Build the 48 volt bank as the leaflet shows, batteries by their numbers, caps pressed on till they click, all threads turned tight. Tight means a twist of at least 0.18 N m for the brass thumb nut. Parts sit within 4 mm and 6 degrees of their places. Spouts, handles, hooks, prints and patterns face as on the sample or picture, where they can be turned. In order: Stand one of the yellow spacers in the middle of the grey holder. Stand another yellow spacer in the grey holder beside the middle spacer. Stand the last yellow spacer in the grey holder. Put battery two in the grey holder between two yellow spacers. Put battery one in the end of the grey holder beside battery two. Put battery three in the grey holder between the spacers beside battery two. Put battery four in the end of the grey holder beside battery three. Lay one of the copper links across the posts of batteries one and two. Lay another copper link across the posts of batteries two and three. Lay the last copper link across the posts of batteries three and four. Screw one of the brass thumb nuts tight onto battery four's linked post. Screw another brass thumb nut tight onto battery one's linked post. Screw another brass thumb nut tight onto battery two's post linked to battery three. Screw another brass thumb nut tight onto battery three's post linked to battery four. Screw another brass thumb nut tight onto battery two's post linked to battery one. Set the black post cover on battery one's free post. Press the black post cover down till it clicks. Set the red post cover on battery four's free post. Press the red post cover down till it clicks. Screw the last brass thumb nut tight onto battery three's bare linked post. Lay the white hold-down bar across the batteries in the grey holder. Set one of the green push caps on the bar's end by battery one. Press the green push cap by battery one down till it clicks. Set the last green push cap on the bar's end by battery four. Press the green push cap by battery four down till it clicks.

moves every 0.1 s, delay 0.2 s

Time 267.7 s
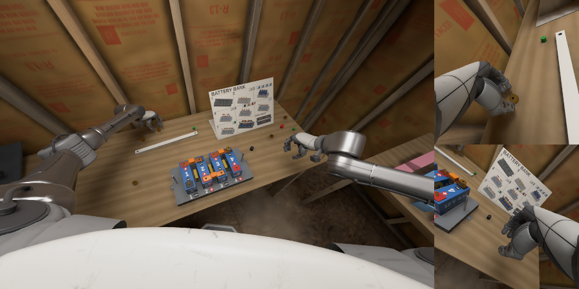C555 R582638335500600500464500593028t515529634i526573635m507573635r489543571e649565248 L397676407500600500450499414033t514474634i526425635m506425635r489457571e383593305 E505555

L501512499t501497500i500502500m500501501
L500507499t501494500i500505500m500504501
L500503498t501494500
Lt501495500i500505500m500506500
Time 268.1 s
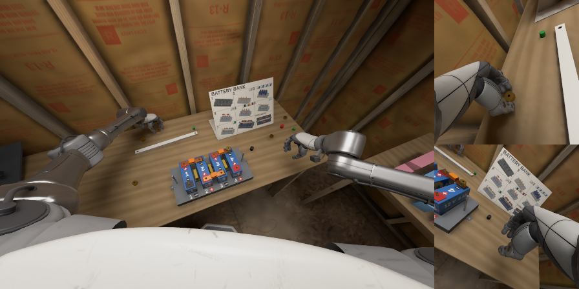C555 R582639335500600500464500593028t515529634i526573635m507573635r489543571e649565248 L397681407500600500450500414029t515471634i526427635m506426636r489457571e387596306 E505555

Lt501495500i500505500m500506500
Lt501495500i500505500m500506500
L500500499t500499500i500501500m500501500
L500502499t501494498i499502499m500502498
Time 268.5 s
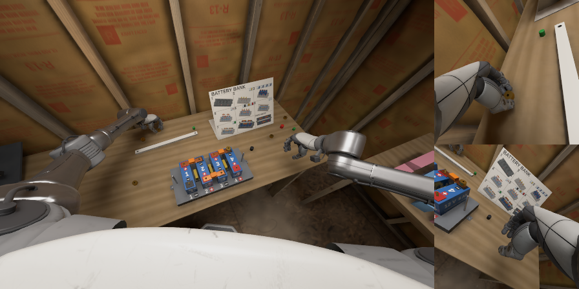C555 R582638335500600500464500593028t515529634i526573635m507573635r489543571e649565248 L397681407500600500450500414020t516467635i526431636m506432636r489457571e387596306 E505555

L500504498t501490496i499504498m500504497r500500497
L500503498t501487496i499506498m500505497
L500500498t501488497r500500497
L501493498t501489497m500504499r500500497
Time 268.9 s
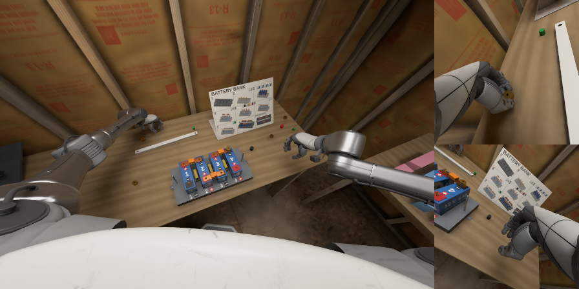C555 R581639335500600500464500593028t515529634i526573635m507573635r489543571e649565248 L397682407500600500450500414018t516466634i526432635m506433635r489457569e388596307 E505555

L502485497500499500500t501489497r500500497
L507478489500496500500t501489497r500500497
L515476478500493500500t501489497r500499497
L523477466500491499500t501489497r500499497
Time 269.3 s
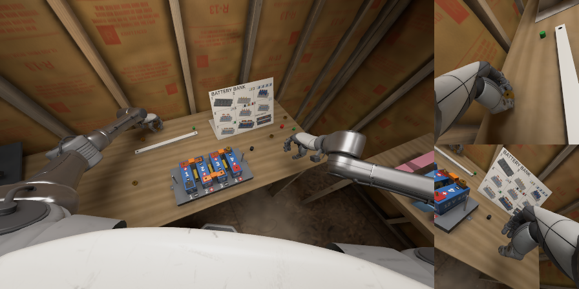C555 R582639335500600500464500593028t515529634i526573635m507573635r489543571e649565247 L398678405499600500452500412018t516466634i526431635m506432635r489456565e382595302 E505555

L529478460500490499500t500489497r500499497
L532480458500489499500t500489497
L534482458500488499500t500489497r500499498
L533482458500488500500t500489497
